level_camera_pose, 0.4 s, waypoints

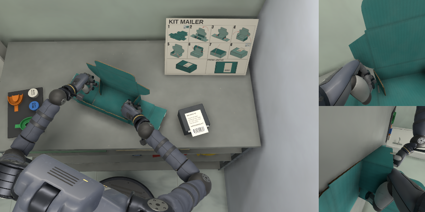R -112 1280 515, 18 51 84, -98 7 16, 0, tips 22 36 105, 19 51 109, 7 45 63, -10 43 56, -22 42 50. L -296 1258 599, 48 87 15, -19 27 -95, 0, tips 21 -44 80, 18 -45 124, 6 -44 74, -10 -40 66, -22 -39 60. Base. Camera 1314, 1 93 36, 100 -1 0
R472820379518551584402507516000t500500500i500500500m500500500r500500500l500500500 L426815400548587515481527405000t500500500i500500500m500500500r500500500l500500500 B500500500

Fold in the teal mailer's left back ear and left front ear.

R473823379518548586402508516000t498517490i505479481m500499500r500499500l501499501 L419805392544590501458522412000t501499500i499497501
